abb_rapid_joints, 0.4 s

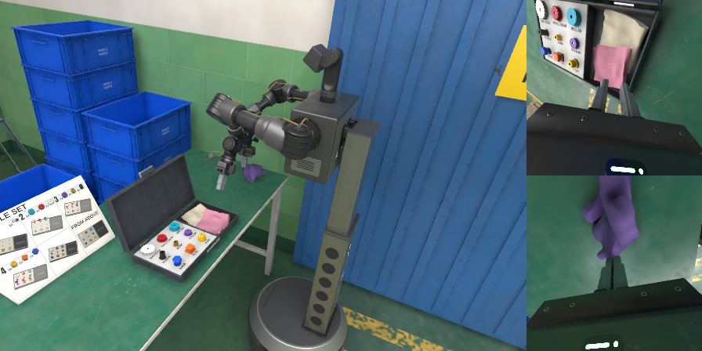R joints 85 27 -118 92 -60 -5 -111, 517 -230 901, 0 0 -100, -100 7 0, 2. L joints 95 -12 -132 91 -77 11 9, 455 125 958, -1 50 -87, 2 -87 -50, 22. Torso joints 863. Base. Camera -281 1333 1845, 34 -80 -50, -90 -44 8
T_ROB_R: MoveAbsJ [85.4,26.7,-118.1,91.8,-59.8,-5.2,-111.2], vmax, fine, tool0;
T_ROB_R: g_MoveTo 1.9;
T_ROB_L: MoveAbsJ [95.3,-11.9,-132.0,90.5,-76.6,10.9,9.3], vmax, fine, tool0;
T_ROB_L: g_MoveTo 21.8;
Set_torso [862.8];
Set_base [0.0,0.0,0.0];

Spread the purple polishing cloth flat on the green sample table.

T_ROB_R: MoveAbsJ [90.5,28.3,-114.2,99.1,-66.0,-3.3,-98.2], vmax, fine, tool0;
T_ROB_R: g_MoveTo 0.0;
T_ROB_L: MoveAbsJ [95.3,-11.9,-131.9,90.6,-76.6,10.8,9.4], vmax, fine, tool0;
